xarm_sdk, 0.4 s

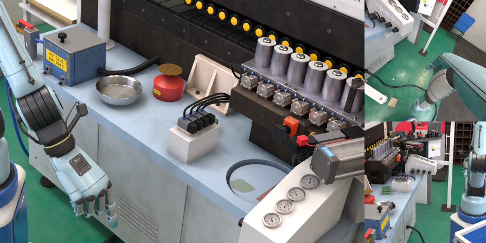R 560 -201 778, 1 20 -98, 78 -61 -12, 82, tips 18 -13 147, 18 121 149, 7 52 89, -12 47 79, -25 46 71. Camera 652 -1227 1686, 7 84 -54, 99 -2 10
arm.set_servo_cartesian([559.8, -201.0, 777.7, -173.2, -9.4, 50.9])
arm.set_gripper_position(607)
arm.move_thumb(17.9, -12.9, 146.9)
arm.move_index(18.3, 121.2, 148.7)
arm.move_middle(7.1, 51.7, 88.8)
arm.move_ring(-11.8, 47.3, 79.1)
arm.move_little(-25.1, 46.4, 71.2)

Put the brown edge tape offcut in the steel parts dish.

arm.set_servo_cartesian([648.0, -226.2, 780.7, -179.2, 14.4, 79.5])
arm.set_gripper_position(610)
arm.move_thumb(17.7, -12.6, 147.0)
arm.move_index(18.3, 124.1, 147.4)
arm.move_middle(7.1, 51.7, 88.7)
arm.move_ring(-11.8, 47.3, 79.8)
arm.move_little(-24.6, 45.7, 71.8)
